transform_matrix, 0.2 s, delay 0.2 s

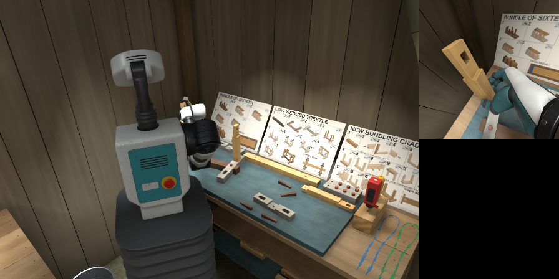R 698 -227 200, 40 53 -75, 70 -71 -12, 26, tips 15 25 124, 24 66 125, 7 66 125, -10 43 56, -22 41 51. Base. Camera -913 -8 960, 87 -18 -47, -24 -97 -7
matrix: 0.594 0.697 0.403 0.698 0.473 -0.707 0.526 -0.227 0.651 -0.122 -0.749 0.200; gripper: 0.026; thumb: 0.015 0.025 0.124; index: 0.024 0.066 0.125; middle: 0.007 0.066 0.125; ring: -0.010 0.043 0.056; little: -0.022 0.041 0.051
base: 0.000 0.000 0.000

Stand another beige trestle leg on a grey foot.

matrix: 0.621 0.667 0.413 0.706 0.440 -0.732 0.521 -0.228 0.649 -0.142 -0.747 0.176; gripper: 0.011; thumb: 0.019 0.063 0.109; index: 0.021 0.048 0.118; middle: 0.005 0.047 0.117; little: -0.021 0.041 0.052
